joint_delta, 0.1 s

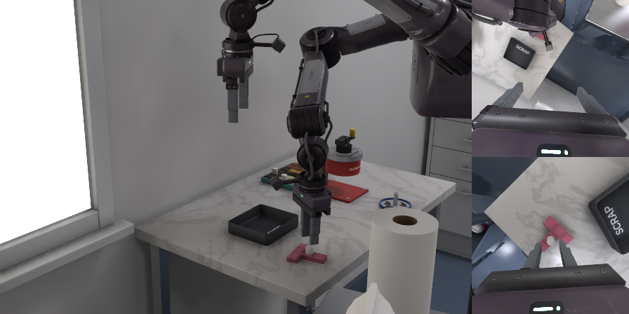R joints 75 -5 -115 81 -65 -12 -33, 351 80 62, 0 -1 -100, 50 -86 0, 36. L joints 126 24 -121 94 -73 32 155, 514 130 378, 0 0 -100, 0 100 0, 110. Torso joints 904. Base. Camera 255 1477 743, 18 -93 -33, -98 -19 0

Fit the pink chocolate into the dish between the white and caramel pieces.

R500503499503501499500500 B500500500
